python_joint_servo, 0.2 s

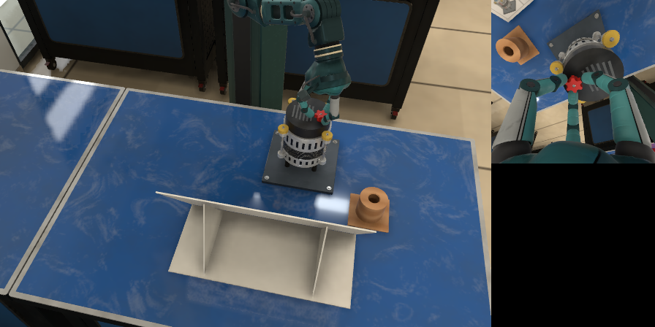R joints -95 38 77 -12 -77 -163, 55 558 213, 1 0 -100, -23 -97 0, 28, tips 0 -20 153, 22 13 153, -18 11 153. Torso joints 774. Base. Camera 614 1116 981, -33 -53 -78, -84 54 -1
arm.servo_j([-1.659, 0.669, 1.346, -0.216, -1.347, -2.846])
arm.gripper.move(0.028)
arm.move_thumb(0.000, -0.020, 0.153)
arm.move_index(0.022, 0.013, 0.153)
arm.move_middle(-0.018, 0.011, 0.153)
torso.move(0.774)
base.move(0.000, 0.000, 0.000)

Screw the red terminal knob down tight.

arm.servo_j([-1.656, 0.670, 1.346, -0.223, -1.352, -2.821])
arm.gripper.move(0.010)
arm.move_thumb(0.000, -0.016, 0.150)
arm.move_index(0.014, 0.008, 0.149)
arm.move_middle(-0.010, 0.006, 0.148)
